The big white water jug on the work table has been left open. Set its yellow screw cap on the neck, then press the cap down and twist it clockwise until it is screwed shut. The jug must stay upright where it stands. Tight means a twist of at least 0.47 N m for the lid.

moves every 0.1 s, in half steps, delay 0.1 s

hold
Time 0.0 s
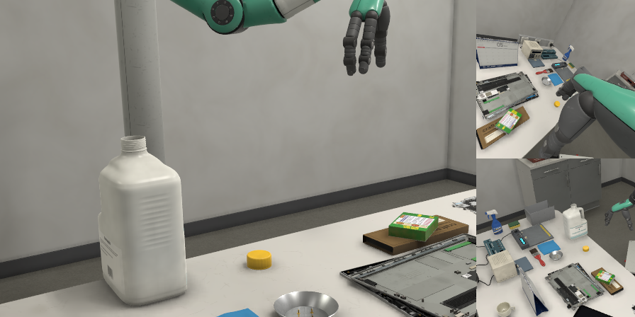C513 R570524571502600499450500413119t521486652i530630654m506630655

hold
Ri501500500m501500500
Ri503500500m502500500
Rm503500500
Ri503501500
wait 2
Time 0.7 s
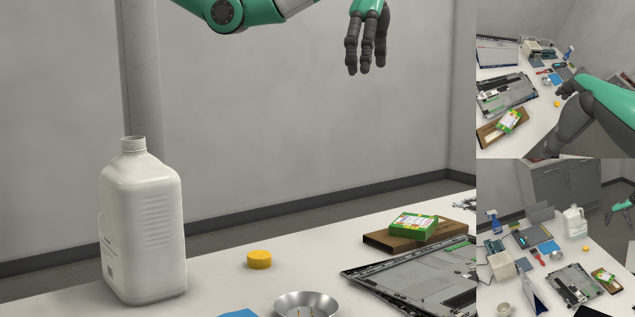C513 R570524571502600499450500413119t521486652i534630654m509630655

hold
R498502499i500497501
R489510495498496496500t500506501i500491501m500494500
R478520487494490491500t500511501i500486501m500488500
R460534477489484487500t500512501i500488500m500488500
R448546470488480486500t500513500i500490500m500488500
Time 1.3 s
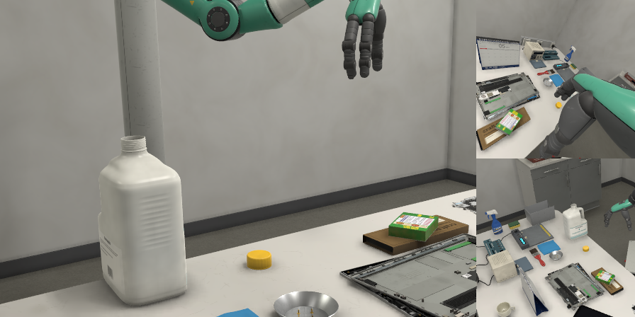C513 R568526569505600497453500411110t522492653i534621655m509624655

R437556465486478485500t500512500i500489500m500488500
R433562462484476488500t500513500i500489500m500488500
R431566458484476491500t500502500i500501500m500499500
R431566458485476494500t500508500i500499500m500497500
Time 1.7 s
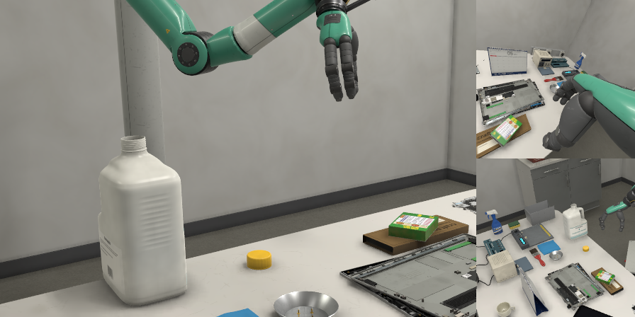C513 R555537561516598489469494405080t522508653i534606655m509609655

R433566460485478497500t500501500i500498500m500498500
R435566461486480500500t500504500i500496500m500495500
R436568459486480502500t500502500i500496500m500495500
R434566458486480502500t500508500
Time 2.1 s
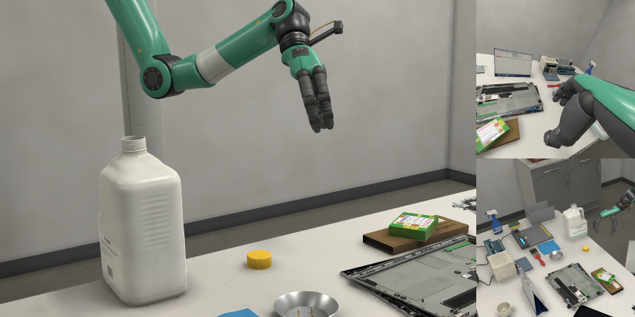C513 R541552552521596482486485402073t522512653i534605655m509606655

R436566459488480503500t500501500i500499500
R436566459488480506500t500504500i500498500m500497500
R436568459490478507500t500497500i500499500m501500500
R436568459490478507500
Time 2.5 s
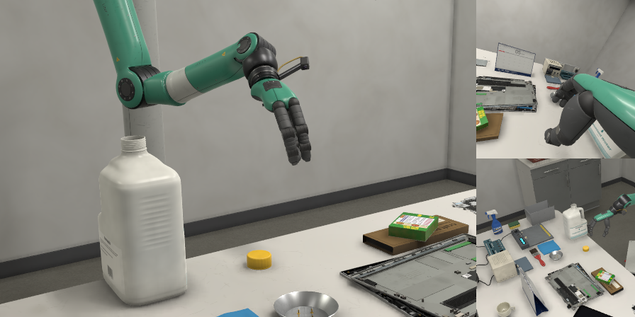C513 R525568541521595476505475403065t522516653i534602655m509601655

R437566460490480507500m500501500
R441564463493480507500
R448556466494482508500
R455546470495484507500
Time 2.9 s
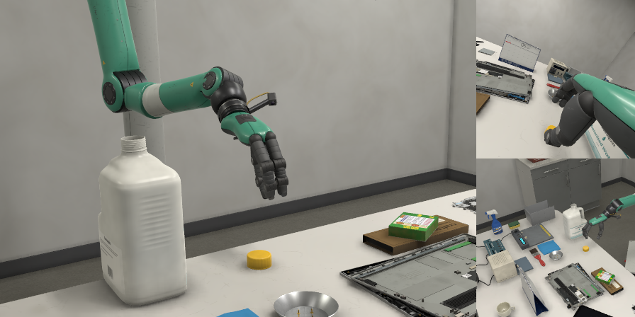C513 R512583533520595474522470407068t522514653i534602655m509602655

R465538477497486505500
R474528484498490503500
R487514491
R495504497500498500500
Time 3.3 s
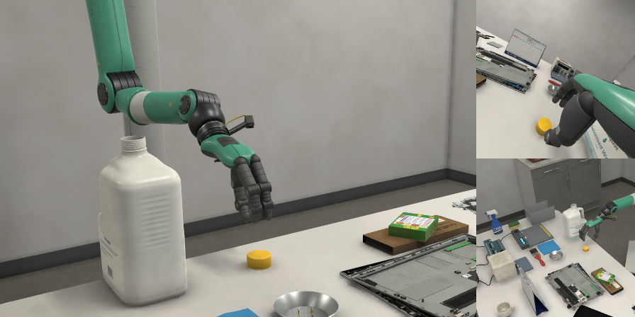C513 R505590528519595474531469410068t522514653i534602655m509602655

hold
hold
R506508492507500505500t500503500i500497500m500497500
R513520482513500509500t500502500i500499500m500499500
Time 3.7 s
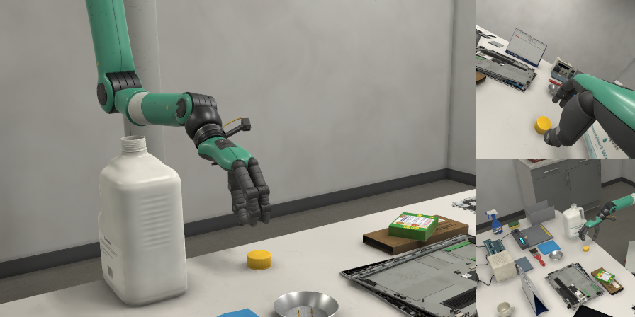C513 R505591528519595474532469410068t522514653i534602655m509602655

R516534477520500514500t500506500i500497500m500497500
R515542476523500516500t500503500i500497500m500497500
R515542476523500516500t500504500
R511540481523500516500t500501500
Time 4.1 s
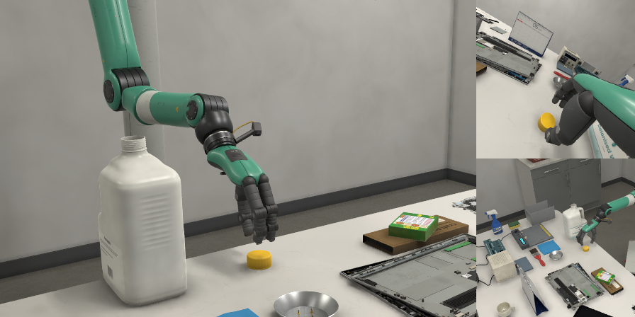C513 R508599523508599489534487407060t522518653i534598655m509599655

R508536489516500512500
R505532493510500507500t500501500i500497500m500497500
R501526498t500504500i500494500m500495500
R501518498m500495500
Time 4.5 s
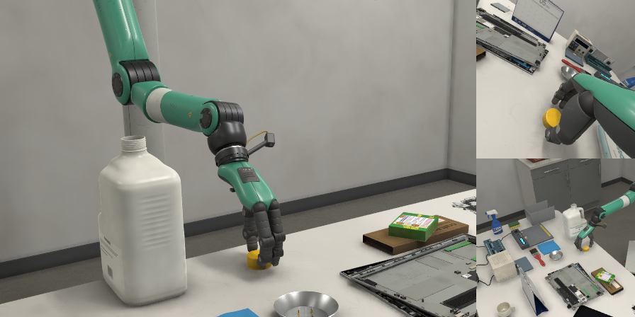C513 R509607522500600500535500406056t522520653i534596655m509596655

R499510502500500500500t500504500i500494500m500495500
R500502500t499504500i500494500m500495500
Ri500494500m500495500
Rt500504500i500493500m500495500
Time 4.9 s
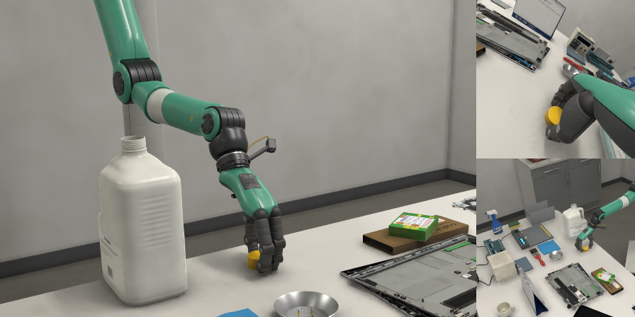C513 R509608521500600500535500406045t522524653i534589655m509590655

Rt500500499i500493500m500495500
Rt500502499i500498499m500499499
Rt500508499i499497499m500498499
Rt501514498i499496498m500497498
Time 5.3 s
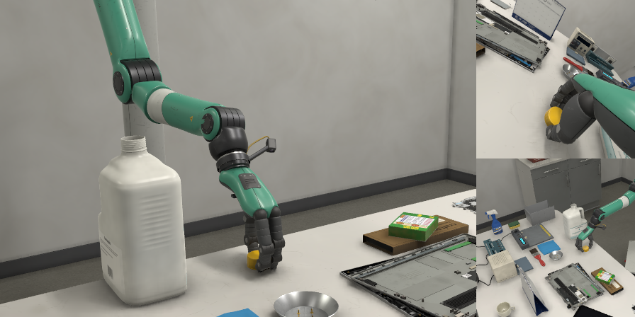C513 R509608521500600500535500406042t521523653i534585655m509586655

R499498502500498500500t501514498i499495499m500496499
R499482502497494498500i499494499m500495499
R499462502493490495500i499493499m500494499
R499438502487484493500
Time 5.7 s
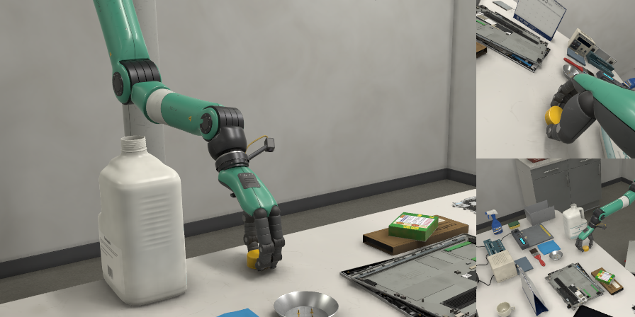C513 R509606522501600498538498408040t521526653i534586655m509587654

R497420500486478492500
R494408501484474491500
R493402500483474493500
R490398500483472496500
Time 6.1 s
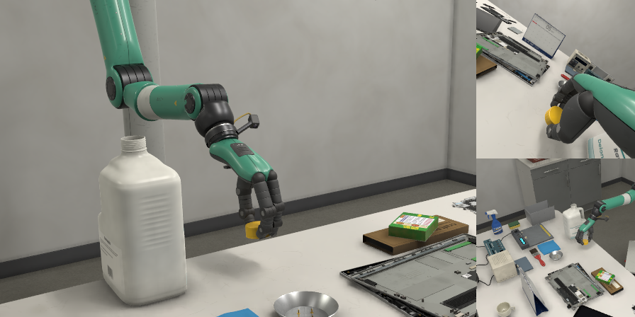C513 R508588521508599487552485416040t521526653i534585655m509587655

R488398499485472497500
R483400496486472500500
R477400494486470502500
R473402490486468502500
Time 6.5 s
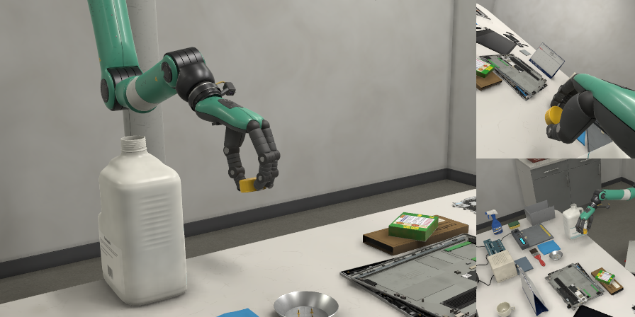C513 R506568521513597479567475430040t521526653i534585655m509587655

R465406487487468505500
R457412484489468509500
R448418483490468510500
R441428480492468511500
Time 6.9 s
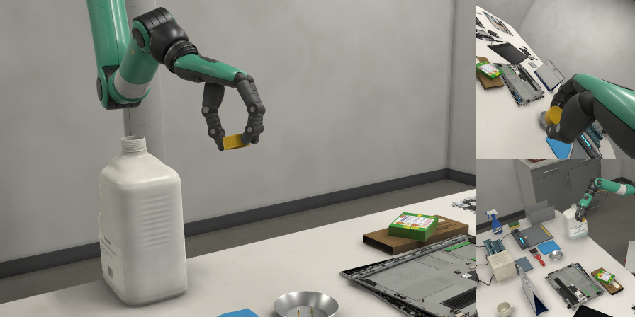C513 R497545518515594471584472453040t521526653i534585655m509587655

R433438477494468515500
R428448473496468517500
R422456471496468517500
R418466471498470516500
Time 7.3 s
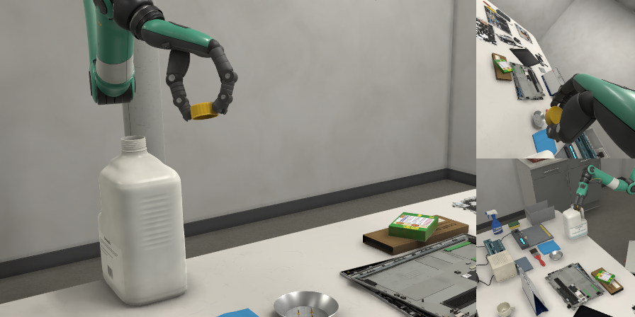C513 R482533513513594469595479477040t521526653i534585655m509587655

R416476470500470517500
R422486471501474516500
R431492476502478511500
R445498481501482508500
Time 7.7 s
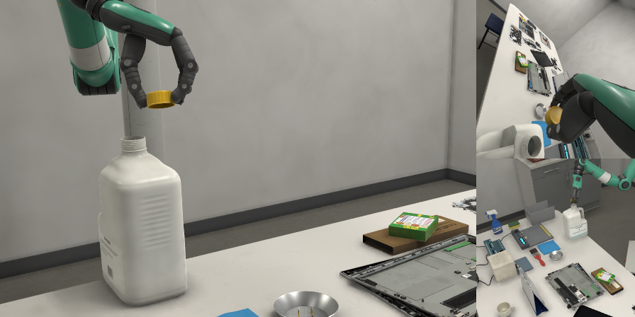C513 R465528507509595470599490498040t521526653i534585655m509587655

R459500485503486507500
R479500492
hold
hold
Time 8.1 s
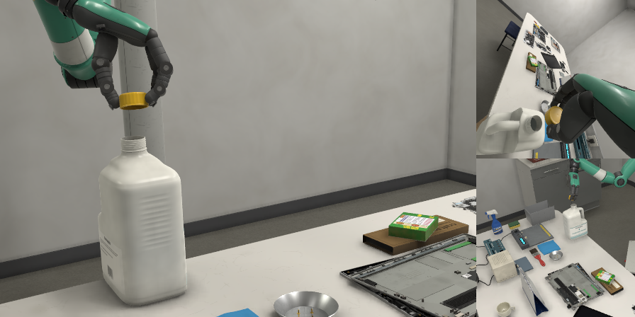C513 R457528504508596472600493506040t521526653i534585655m509587655

hold
R497512500510500503500
R496526502521500505500
R497532500526500509500
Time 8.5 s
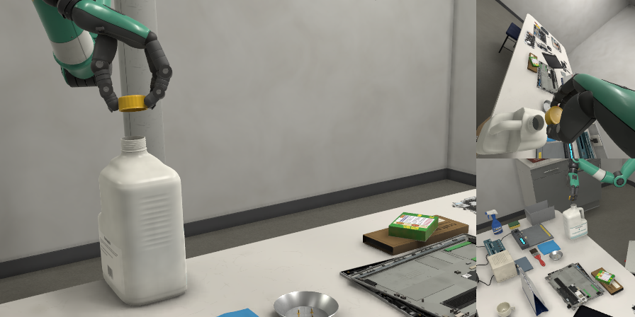C513 R457532505506598479600495505040t521526653i534585655m509587655

R497532500526500509500
R498532499524500507500
R500530497523500506500
R501524498515500503500
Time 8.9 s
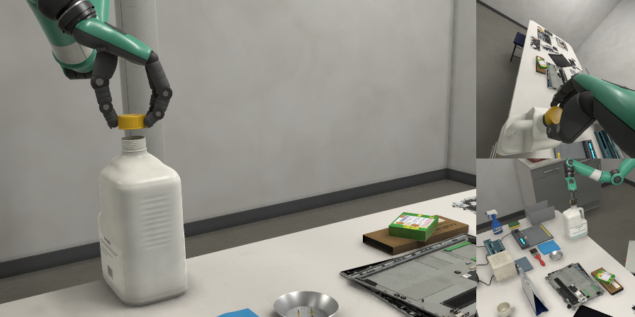C513 R456539505500600498600500505040t521526653i534585655m509587655

R500516500
R500512500
R500510500
R500508500
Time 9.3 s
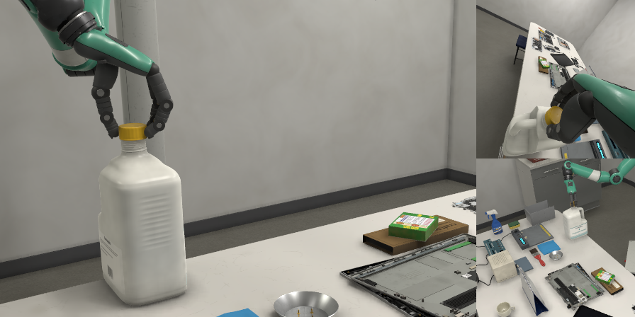C513 R456542505500600500600500505040t521526653i534585655m509587655

R500506500
hold
hold
hold
R500506500t501510499i500494499m500495498
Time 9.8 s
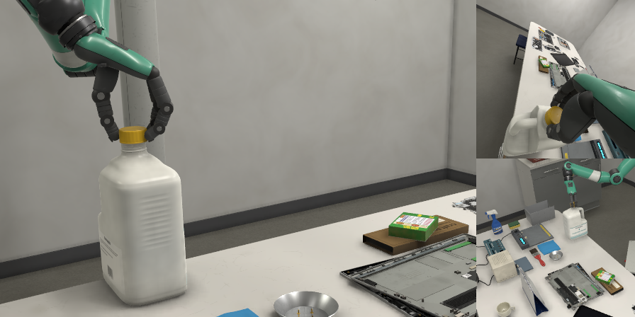C513 R456543505500600500600500505040t521526653i534585655m509587655

R500510500t501509499i500495499
R500512500t501508499m500496498
R500510500i499496499m500497499
R500508500t500508499
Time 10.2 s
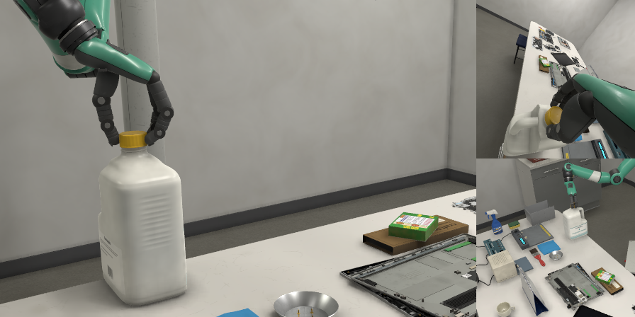C513 R456545505500600500600500505040t522525653i534585655m509586654

R502504501500502500500t500507499i499497499
R500504503500514500500
R500506503500530500500
R502506501500552500500
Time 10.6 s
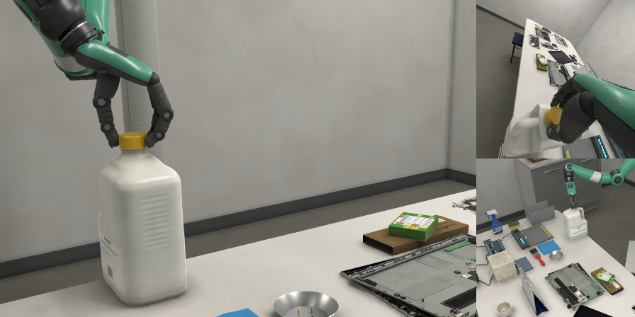C513 R456546505500600500600500494041t520525653i534585654m509587654

R502506501500568500500t502507499
R502506501500576500500
R502506501500578500500
R500506500500576500500
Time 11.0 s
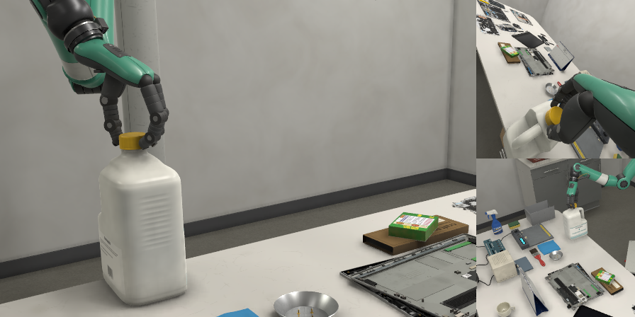C513 R457546505500600500582500443041t520525653i534585654m509587654

R500506500500576500500
R502506501500578500500
R500504503499574502500
R499504502499558502500
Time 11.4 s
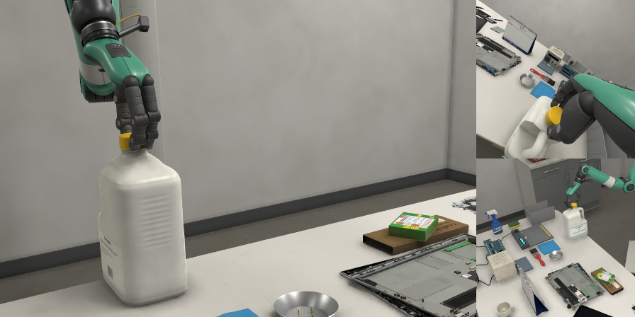C513 R457546505500600501544500410041t520525653i534585654m509587654

R499504502499542502500t503505500i500498500m500497500
R499500502500522500500t501501500i500499500m500499500
R500498500t499499500i499500500m500500499
Rt499498500i500501500m500501500
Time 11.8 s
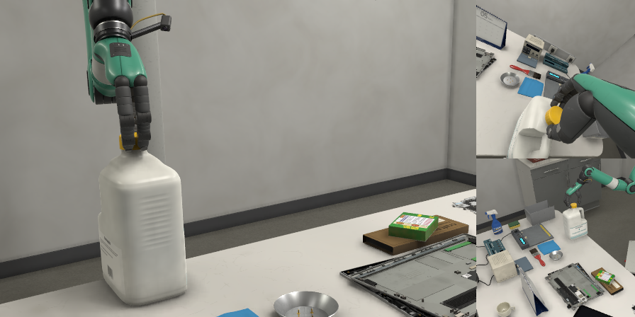C513 R457546505500600500521500402042t520524653i534586655m509588654

Rt500498500i500502500m500502500
Rt500497500i500502500m500502500
Rt500496500i500504500m500503500
Rt500498500m500503500
Rt501500500i500505500m500503500
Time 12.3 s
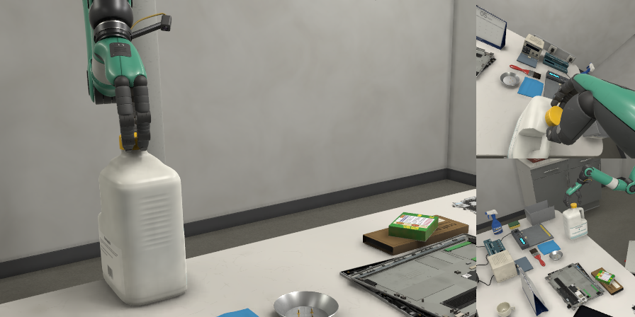C513 R457546505500600500520500402050t520521653i534590655m509592654

R500500500500498500500
R500498500500480500500t501501500
R499498502500458500500t501501500
R499500502500434500500
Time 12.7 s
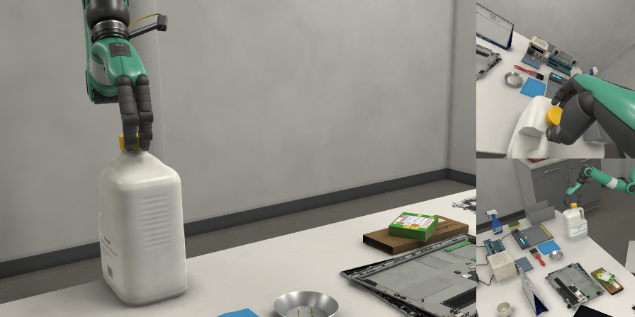C513 R457545505500600500536500407052t521522653i534594655m509593654

R500500500500418500500
R498498499501412498500
R498498499501408498500
R497498500501408498500
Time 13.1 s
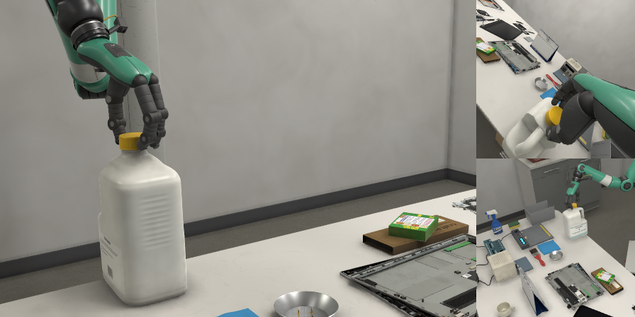C513 R456546505499600500580500440051t521522653i534594655m509593654

R499498502501412498500t500503500i500496500m500497500
R499498502501426498500t500505500i500494500m500495500
R500498500503446500500i500494500
R500498500502472501500t500499500i500494500m500495500
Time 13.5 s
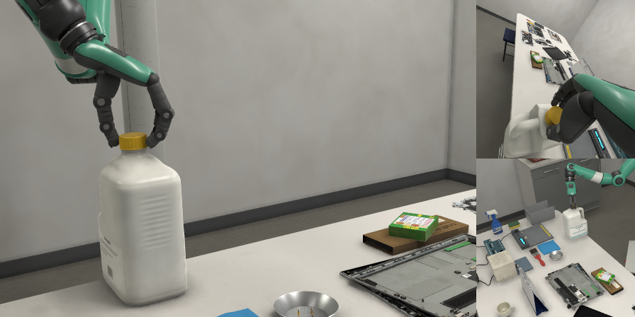C513 R456546505500600500600500501044t522525653i534588655m509589654

R501500498500490500500t499499500i500494500m500495500
Ri500497500m500499500
R498502499500504500500t500506499i500498499
R499502502500518500500t500511499i499497499m500498499
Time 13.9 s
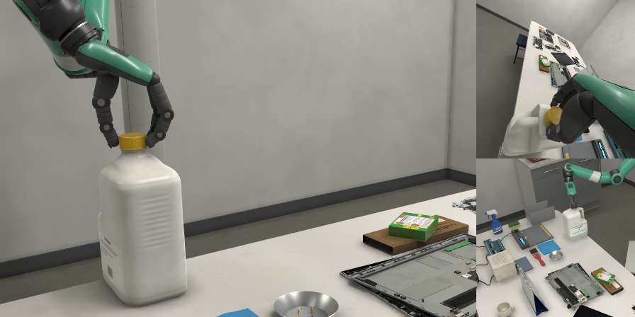C513 R456545505500600500600500505043t522523653i534585655m509587655

R499504502502534501500t501514498i499495498m500495498
R500504500500556500500t502512498
R502504501500576500500t502512498i499493498m499494498
R502504501500584500500i499493499
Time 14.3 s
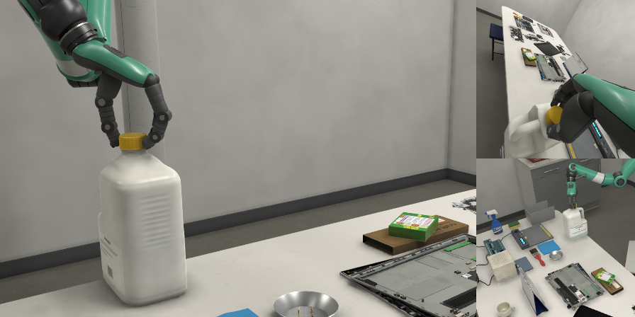C513 R456546505500600500593500465040t521526653i534586654m509588654

R502504501500586500500
R500504500499586502500m500494499
R500504500499586502500
R500504500499586502500
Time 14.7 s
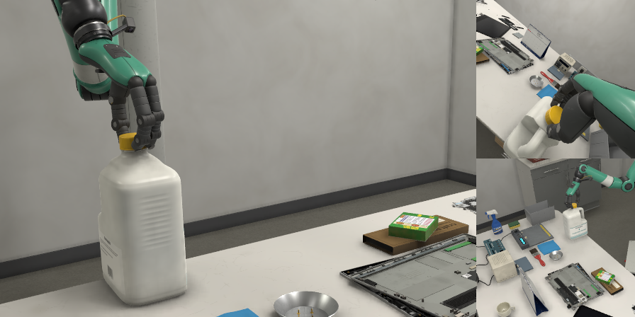C513 R456546505500600501560501420040t521526653i534586655m509587654

R500504500499586502500
R499504502499586502500
R499504502499586502500
R499504502499586502500
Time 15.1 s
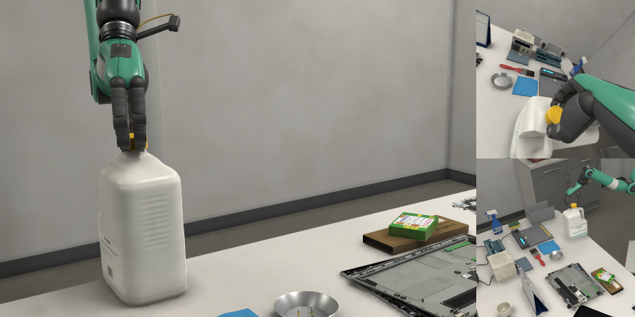C513 R456546505501600500499500400040t521526653i534586655m509588654

R499504502500586503500
R499504502502588501500
R499504502502584501500
R499504502500566503500
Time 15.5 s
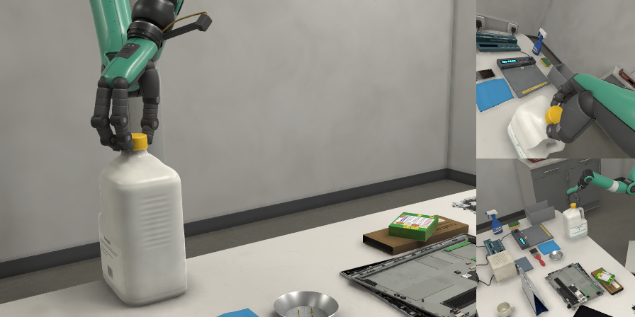C513 R456546505501600500433501426040t522526653i534586655m509587654

R499504502500546503500t501509499i499494499m500495499
R499500502502524501500t500503500i500498500m500498500
R499498502t500499500i500501500m500501500
R500498503t500499500i500502500m500502500
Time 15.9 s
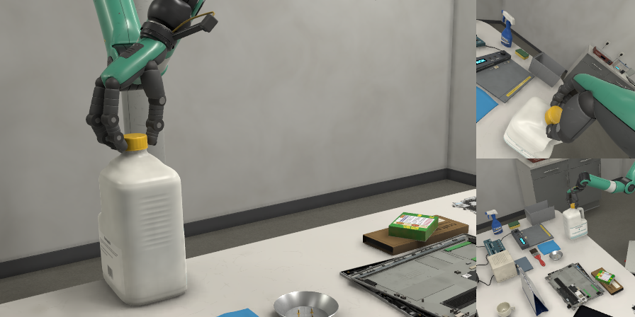C513 R456546505500600500419500442041t522525653i534586655m509587655

Rt500499500i500502500m500502500
Rt500498500i500502500m500502500
Rt500496500i500504500m500504500
Rt500497500i499504500
Rt500499500
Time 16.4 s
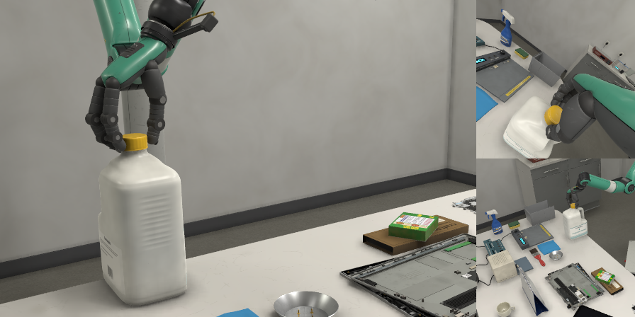C513 R456546505500600500419500442047t522523653i535590655m509591655

R500498500500496500500i500503500
R500498500500480500500t499501500
R500500500500458500500i500501500
R500500500500434500500
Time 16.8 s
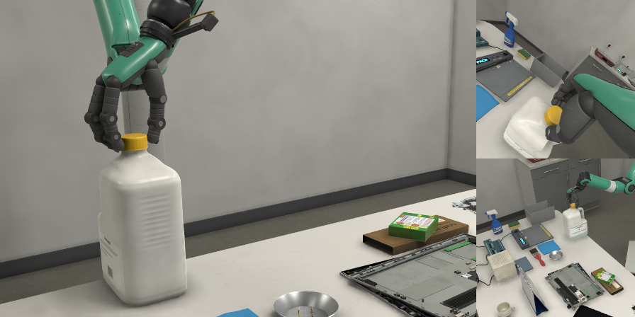C513 R456546505500600500425500433051t522522653i534594655m509593655

R500498500500418500500
R498500499498410499500
R500500500500410497500
R499498502501410498500
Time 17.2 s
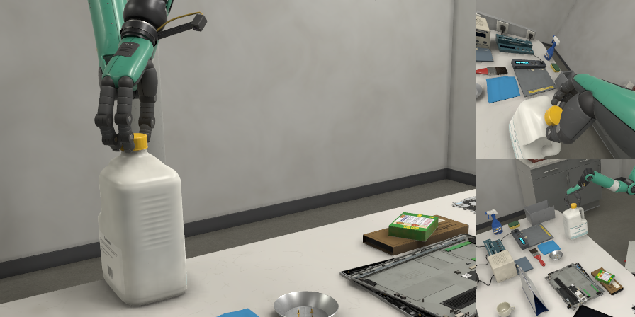C513 R456546505499600500478500402051t521522653i534594655m509593655

R500498500500410497500
R498498499500410497500
R498498499501408498500
R498498499501408498500
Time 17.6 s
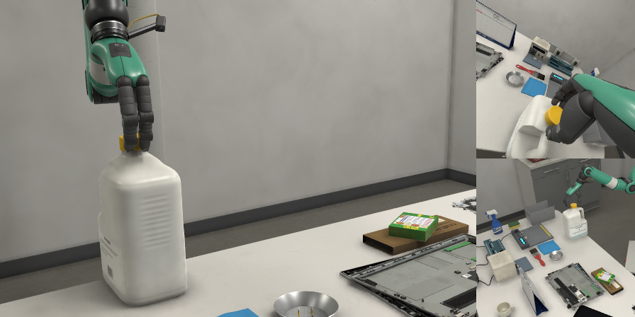C513 R456546505499600500537501407051t521522653i534594655m509593655

R499500502501412498500t500503500i500496500m500497500
R499498502501428498500t500505500i500494500m500494500
R498496499502446497500t500505500i500493500
R498498499502470497500t500505500i500493500m500494500
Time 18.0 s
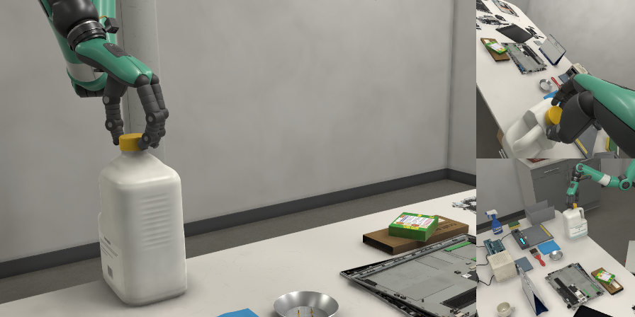C513 R456545505499600499588501452044t521525653i534589655m509590655

Rt500499500i500493500m500499500
R500502500t499504499i499496499m500497499
R500502500500504500500t500515497i499492498m500492497
R499502502500514500500t501525494i498489497m500488496
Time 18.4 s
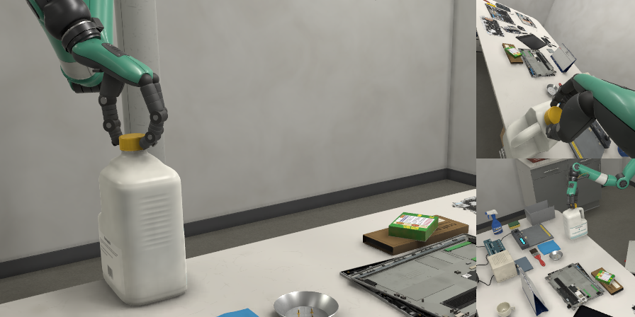C513 R456545505500600500591500460042t522525653i534586655m509588655

R500502500500526500500t502527493i498487496m499487495
R502500501500532500500t503527493i498486496m499486495
R502500501500534500500m499486496
R502504501500534500500
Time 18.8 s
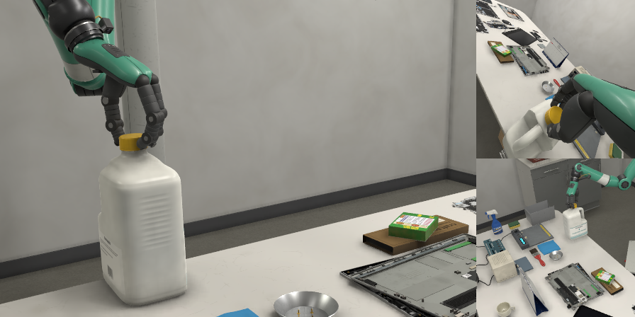C513 R456546505500600500582500442038t520528653i534585655m509587654

R502508501499534502500
R500510503499534502500
R500514503500534500500
R502516501502534501500
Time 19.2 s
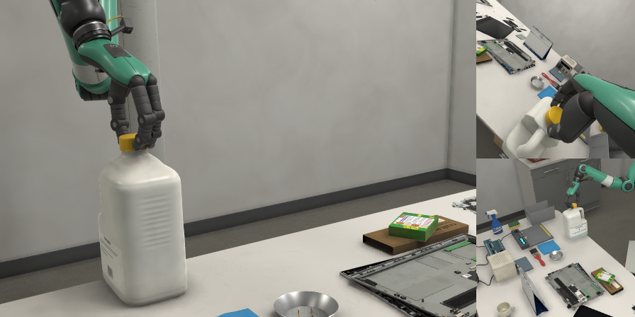C513 R456546505500600499564499423038t520528653i534585654m508587654

R502518501502532501500
R500520503502534501500t508526494i498488497
R502518504502532501500
R500518503502520501500t511527494
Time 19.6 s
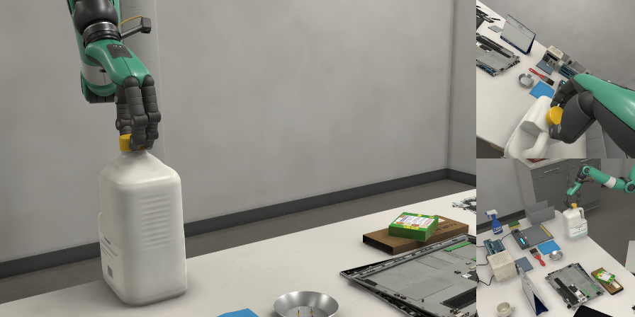C513 R457546505500600499543499410038t516528652i534583654m509587654

hold
R500518503503504500500t513527494
hold
Rt515527494
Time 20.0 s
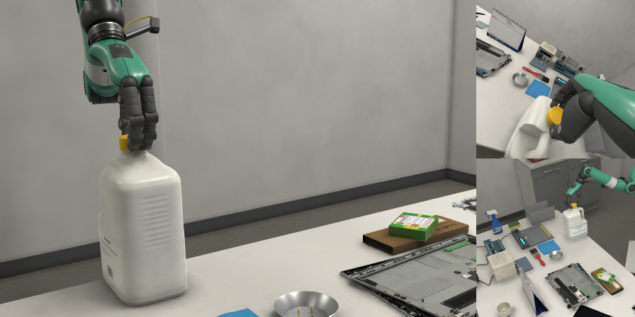C513 R457546505500600499539499408037t515528652i534583654m509587654

R500518503502504501500
R500518503502516501500
R503518502503528500500
R503518502503534500500t516527493
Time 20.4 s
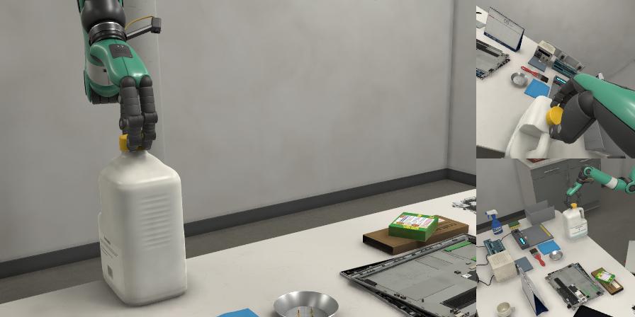C513 R457546505500600499532499405038t516527652i534583654m509587654

R504518501502536501500
R504518501502536501500t518528493
R504518501503536500500
R504518501501538498500t520528493
